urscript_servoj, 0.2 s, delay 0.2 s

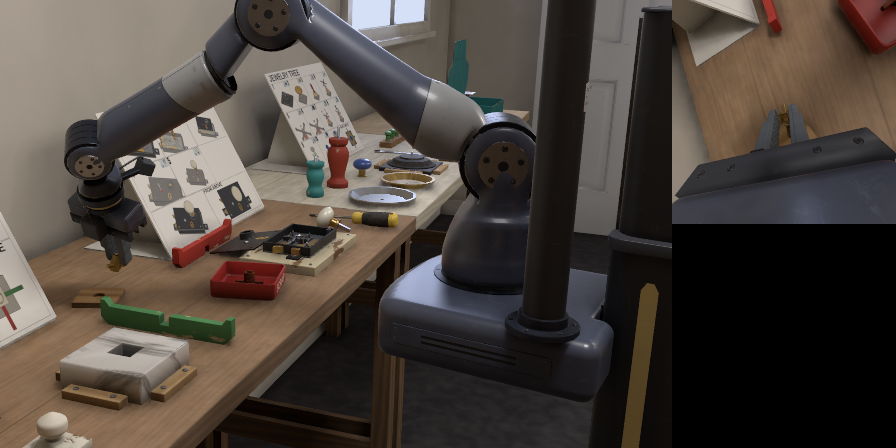R joints -24 64 57 -34 62 -54, 648 138 831, 22 -44 -87, -97 -12 -19, 16. Torso joints 484. Base. Camera -315 1121 1266, 47 -84 -27, -87 -50 2
servoj([-0.4122, 1.1170, 0.9966, -0.5952, 1.0760, -0.9366])
rq_move(217)
set_torso([0.484])
set_base([0.000, 0.000, 0.0000])

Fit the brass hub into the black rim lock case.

servoj([-0.2144, 0.9782, 1.1509, -0.2657, 0.9869, -0.6237])
rq_move(254)
set_base([0.000, 0.000, 0.0002])
